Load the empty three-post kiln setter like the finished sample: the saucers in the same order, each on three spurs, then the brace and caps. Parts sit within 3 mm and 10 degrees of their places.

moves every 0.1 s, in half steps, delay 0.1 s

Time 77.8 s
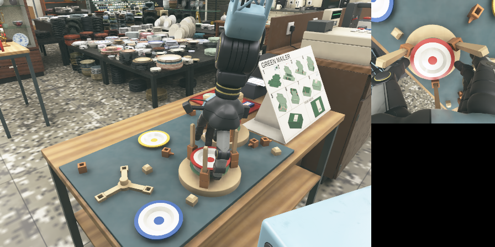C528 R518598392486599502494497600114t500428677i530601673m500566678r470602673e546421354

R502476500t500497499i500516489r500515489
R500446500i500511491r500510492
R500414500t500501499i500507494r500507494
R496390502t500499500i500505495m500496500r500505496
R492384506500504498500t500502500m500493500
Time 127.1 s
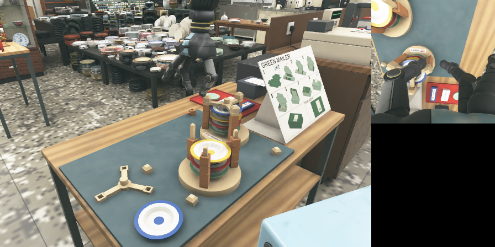C528 R509570455495600495434500575032t500471675i530624657m500527678r470624657e541437369

R495524632512524498500
R496550622512522498500
R498580606510520500500
R497600578508514500500
R500602550506510500500e483590537
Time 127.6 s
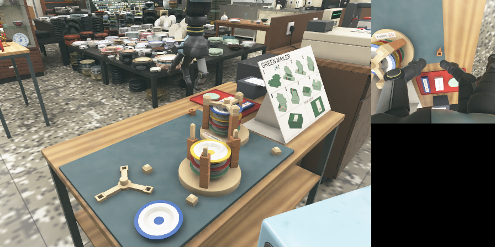C528 R508581485497600503449496586032t500471675i530624657m500527678r470624657e537463384

R499586526
R498564510
R502542504
R500526500
R500516498
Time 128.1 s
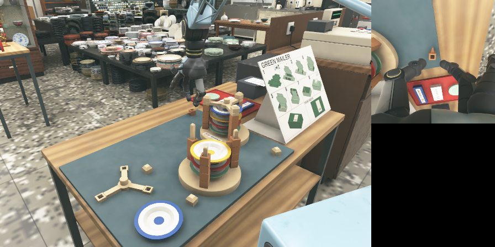C528 R508597490498600504452495588032t500471675i530624657m500527678r470624657e535474388

R500510500
R500504500
hold
hold
hold
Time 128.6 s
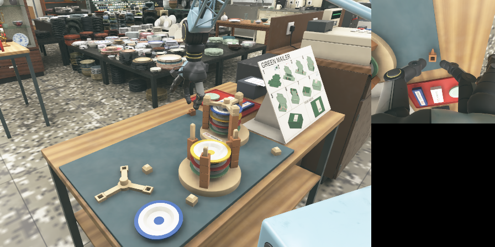C528 R508600490497600505452494588032t500471675i530624657m500527678r470624657e535475389

R500510500500498500500
R500520500500496500500m500499500
R500530500t500504500m500496500
R500532500500498500500t500508500m500492500
R500530500t500504500m500498500
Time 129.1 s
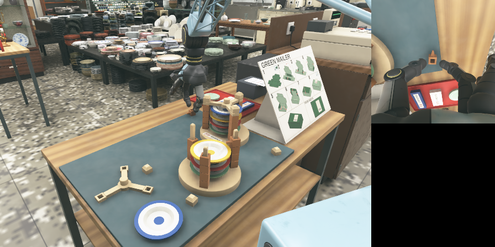C528 R508604490497600505450494587029t500473675i530624657m500525678r470624657e535477389

R500526500t500503499i500498502m500494498r500498502
R500514500t500500501i500501500m500500501r500501500
Rt500503501m500497501
Rt500499501m500502501
Rt500506498i500497503m500491497r500497503
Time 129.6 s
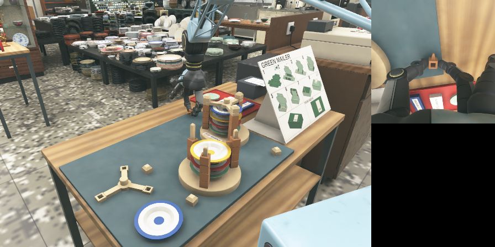C528 R508608490497600505450495586021t500477676i530625657m500521678r470625656e535480390

Rt500511496i500493506m500483493r500494505
R500496500t500515494i500493506m500478491r500492507
R500482500i500492506m500480492r500492506
R500462500i500492506r500492506
R500426496500496500500i500492506r500492506
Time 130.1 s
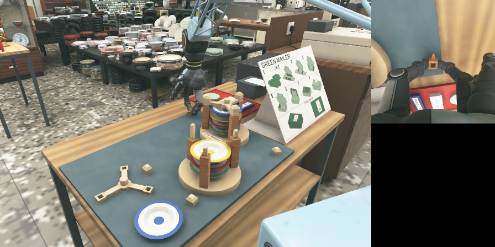C528 R508605490497600505450494587016t500479675i530615664m500518677r470615665e535478390

R500396488500492500500i500492505r500492505
R501376472500484500500i500492505r500492505
R500374454500474498500i500492505r500492505
R497392430498458498500i500492505r500492505
R495414406498444498500i500492504r500492504
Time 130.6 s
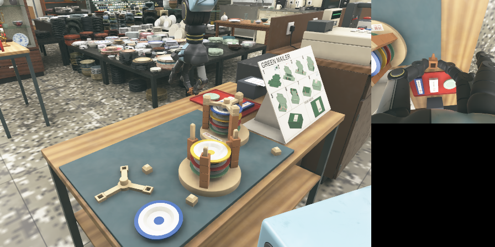C528 R508580483497600506439494579016t500479675i530605671m500518677r470605671e537460383

R498450392496436498500
R498474388496434498500e520418445
R498494388496432498500i500496502r500496502e520432451
R496498388498432498500e524438455
R496498388498432498500
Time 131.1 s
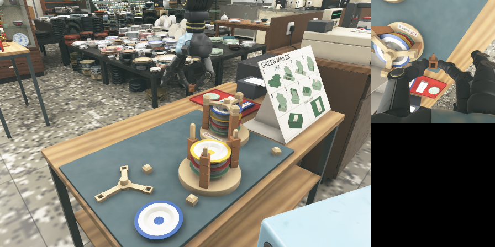C528 R507570457496600503406496534016t500479675i530597675m500518677r470597675e543436368

R498498388498434500500
R496500388496434500500
R496500388498434500500
R496500390498434500500
R496498390498434502500
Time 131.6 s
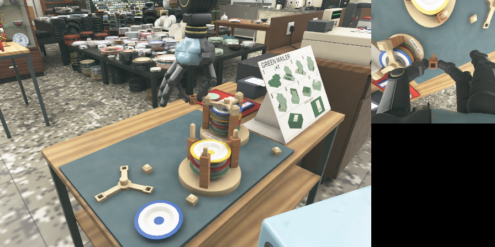C528 R506570426496600500404496471016t500479675i530595677m500518677r470595676e552420356

R498498400496440502500
R499500412498448502500
R498502434498460500500
R498502454498472500500
R499502474498484500500
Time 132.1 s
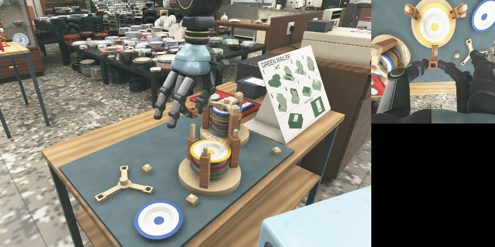C528 R505570406496600498424495435016t500479675i530595677m500518677r470595676e557414349

R502504488
R500506494498498500500
R500506498
R500504500
hold
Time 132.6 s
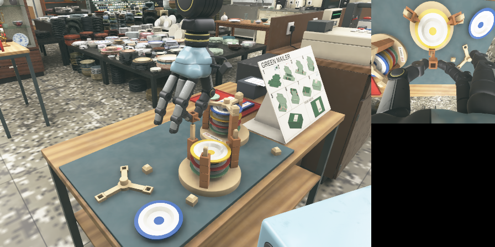C528 R505572404496600497427495432016t500479675i530595677m500518677r470595676e557415350

hold
R502506500
R502516498
R502526498
R500534500t500510496m500485494
R500546500t500503499m500495498
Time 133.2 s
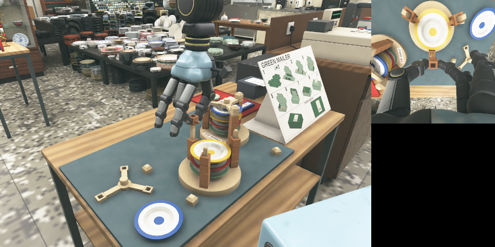C528 R505575404496600497427495432016t500479675i530595677m500518677r470595676e556417352

R500556500t500499500m500501500
R500548500
R500530500t500499500
R500512500t500499500m500500499
Rt500497500m500502500
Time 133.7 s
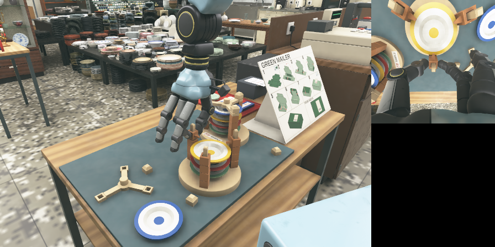C528 R505586404496600497426495432020t500477675i530595677m500521678r470595676e553422358

Rt500494500i500510495m500505500r500510495
Rt500494500i500517491m500506501r500517491
Rt500496500i500522486r500522486
R502492500i500519487r500519487
R502478500m500501500r500511491
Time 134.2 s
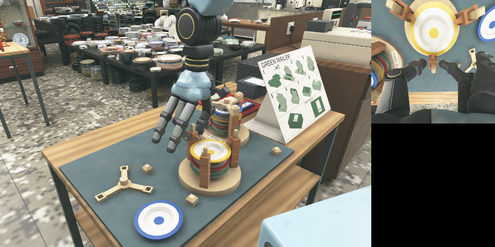C528 R505586404496600497426495432032t500471675i530613667m500526678r470613667e553422358

R498452494500502500500i500508493r500508493
R491426482500504500500i500504496r500504496
R482422459498508498500t500496500i500503497m500504500r500505496
R471442427498516496500t500493500m500508500r500508493e481456429
R458480401496522494500t500489500m500511500r500505496e460470437
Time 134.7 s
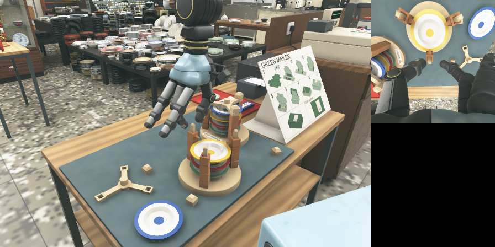C528 R503572399496600497424495436035t500470676i530620661m500528678r470621661e554412345

R452512388496526494500t500488500i500505496m500512500e444486452
R452538386496526494500t500487500m500512500
R454552388496526494500t500487500m500512500
R454562390496524494500t500487500i500501499m500512500
R458570395496524494500t500487500m500512500
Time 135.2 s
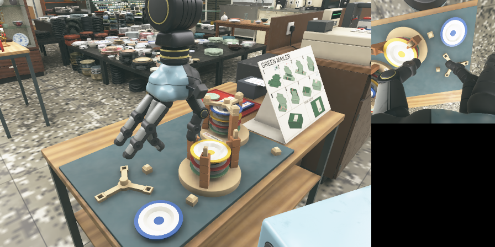C528 R492576374499600495412497452065t500455676i530625657m500543678r470624657e542411338

R463574409498520494500t500487500m500512500
R471576429498516496500t500487500m500512500
R480566455500510498500t500487500m500512500
R491552476t500488500m500512500
R498534488500502500500t500488500m500511500
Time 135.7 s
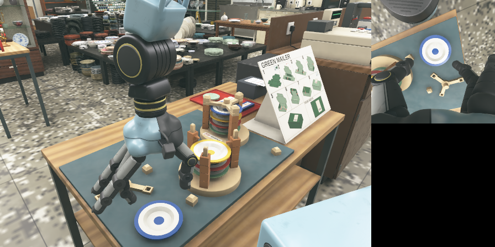C528 R484595354503600493405500467100t500438676i530625657m500561678r470624657e522420337

R500522494
R500514498
hold
R500502502
hold
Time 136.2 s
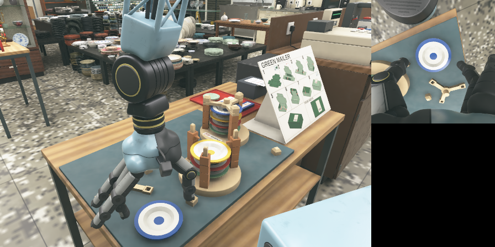C528 R483600352503600493405500468122t500427676i530625657m500572678r470624657e518423338

hold
R500500500
hold
R500502500
R500510500
R500522500
R500534500
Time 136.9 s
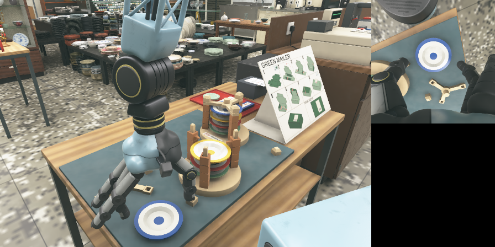C528 R483602352503600493405500468122t500426676i530625657m500572678r470624657e516425339

R500542500t500503500m500499500
R500538500500500502500t500507500m500495500
R500528500t500510500m500492500
R502514500t500511500m500489500
Rm500489500
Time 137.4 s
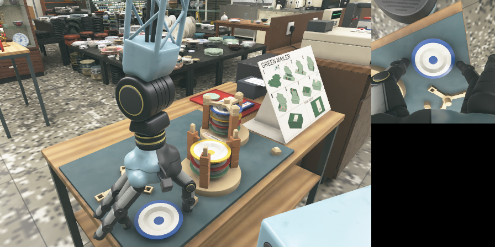C528 R483610352502600492405500468112t500432676i530625657m500567678r470624657e512431343

Rt500507500m500488500
R500504500t500507500m500494500
Rt500497501m500497501
Rt500502501i500497503m500490501r500497502
Rt500506501i500493506m500482500r500493506
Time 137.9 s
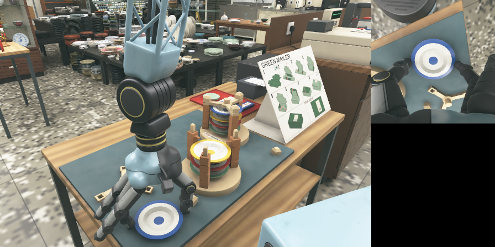C528 R483610352502600493405499468104t500435676i530625657m500562678r470624657e512431343

Rt500510501i500493506m500480500r500493506
Rt500514500i500492506m500479499r500492506
R502500500t500515500i500492506m500479499r500492506
R502486500i500492506r500492506
R502464500i500492505r500492505
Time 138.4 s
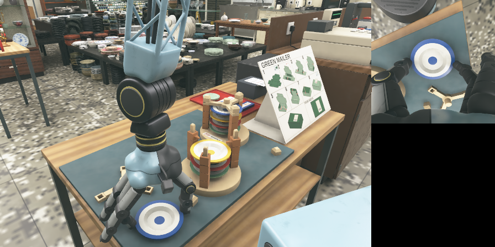C528 R483609352502600492405499468101t500436676i530613667m500560678r470612667e513430343

R502426504i500492505r500492505
R506392508500498500500i500492505r500493505
R515372519498496498500i500492505r500492504
R525368531498494498500i500493504r500495503e594422451
R542382554498490498500i500496502r500500499e595438460
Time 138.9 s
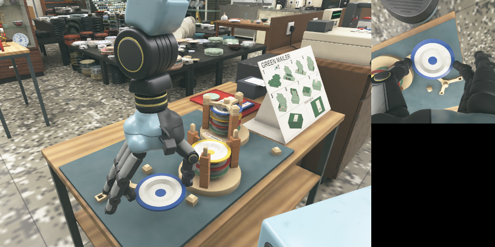C528 R485587354502600492406500467101t500436676i530602673m500560678r470602674e526417336

R557402572498486498500r500498501
R573442593496484498500i500498500
R582474607496482498500t500513500i500498501r500495502
R584500609496480498500
R578508601498482498500i500497501
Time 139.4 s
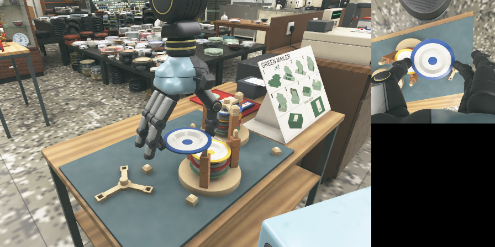C528 R502570375504599491411499454101t500436676i530598675m500560678r470598675e546408333

R563512578500486498500i500498501r500497501
R544510556500490498500
R527506533500494498500i500499500r500498501
R517504521502496498500
R508502512
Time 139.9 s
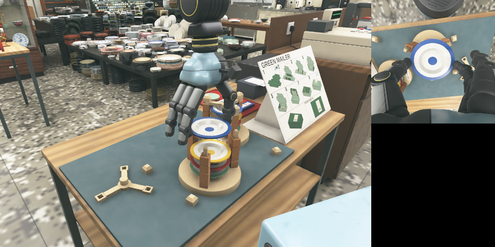C528 R515573391506599490416500445101t500436676i530595676m500560678r470594676e553412344

R504502506500498500500
R502502504
R502502502500500500500
hold
hold
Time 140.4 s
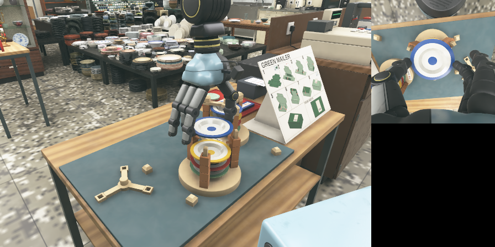C528 R515573392506599490417500445101t500435676i530594676m500559678r470594676e553412344

hold
R502506500500500502500
R502518500500500504500
R502536500
R500548500
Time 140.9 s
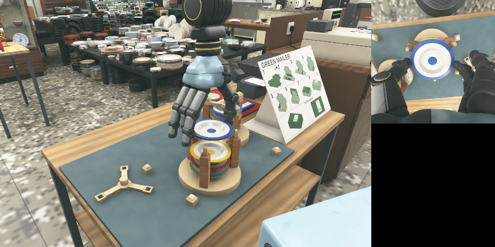C528 R515577392505599490417499445101t500435676i530594676m500559678r470594676e553414347

R500544498
R500534498t500511500m500484500
R502524500500500502500t500504500m500495500
R500518500t500499500m500501500
R502510502
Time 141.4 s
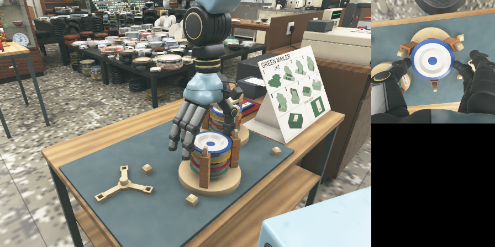C528 R515585392504599490417498445102t500435676i530594676m500560678r470594676e551418352

Rt500499500
Rt500499500m500501500
R500500500t500497501m500502500
Rt500495501m500504500
Rt500497501m500503500
